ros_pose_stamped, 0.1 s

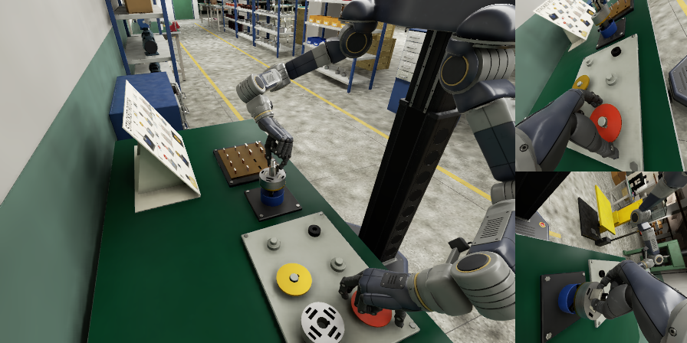R 461 3 121, 29 29 -91, -71 70 0, 9, tips 15 29 124, 16 63 126, 7 44 66, -10 42 59, -22 41 53. L 426 426 19, 0 0 -100, -55 84 0, 92, tips 15 7 125, 24 -100 126, 6 -100 125, -10 -40 66, -22 -39 60. Base. Camera 745 612 564, -28 -77 -58, -94 35 -1
right_pose: {position: {x: 0.4607, y: 0.0034, z: 0.1212}, orientation: {x: -0.376, y: 0.903, z: 0.079, w: 0.192}}
right_gripper: {position: 0.0093}
right_thumb: {thumb_x: 0.0151, thumb_y: 0.0292, thumb_z: 0.1243}
right_index: {index_x: 0.0155, index_y: 0.0632, index_z: 0.1257}
right_middle: {middle_x: 0.0068, middle_y: 0.0438, middle_z: 0.0655}
right_ring: {ring_x: -0.0104, ring_y: 0.0416, ring_z: 0.0586}
right_little: {little_x: -0.0217, little_y: 0.0406, little_z: 0.0529}
left_pose: {position: {x: 0.4260, y: 0.4257, z: 0.0188}, orientation: {x: 0.286, y: -0.958, z: 0.001, w: 0.001}}
left_gripper: {position: 0.0916}
left_thumb: {thumb_x: 0.0152, thumb_y: 0.0065, thumb_z: 0.1246}
left_index: {index_x: 0.0241, index_y: -0.1001, index_z: 0.1255}
left_middle: {middle_x: 0.0065, middle_y: -0.1000, middle_z: 0.1255}
left_ring: {ring_x: -0.0100, ring_y: -0.0403, ring_z: 0.0661}
left_little: {little_x: -0.0216, little_y: -0.0393, little_z: 0.0597}
base: {forward: 0.0000, left: 0.0000, turn_left: 0.000}

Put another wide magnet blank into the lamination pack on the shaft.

right_pose: {position: {x: 0.4601, y: 0.0036, z: 0.1182}, orientation: {x: -0.376, y: 0.903, z: 0.079, w: 0.193}}
right_gripper: {position: 0.0000}
right_thumb: {thumb_x: 0.0151, thumb_y: 0.0337, thumb_z: 0.1233}
right_index: {index_x: 0.0164, index_y: 0.0567, index_z: 0.1243}
right_middle: {middle_x: 0.0068, middle_y: 0.0438, middle_z: 0.0654}
right_ring: {ring_x: -0.0106, ring_y: 0.0418, ring_z: 0.0585}
right_little: {little_x: -0.0213, little_y: 0.0406, little_z: 0.0527}
left_gripper: {position: 0.0912}
left_thumb: {thumb_x: 0.0152, thumb_y: 0.0064, thumb_z: 0.1246}
left_index: {index_x: 0.0240, index_y: -0.0994, index_z: 0.1256}
left_middle: {middle_x: 0.0066, middle_y: -0.1006, middle_z: 0.1255}
left_ring: {ring_x: -0.0100, ring_y: -0.0405, ring_z: 0.0661}
left_little: {little_x: -0.0209, little_y: -0.0393, little_z: 0.0590}
base: {forward: 0.0001, left: 0.0000, turn_left: 0.000}
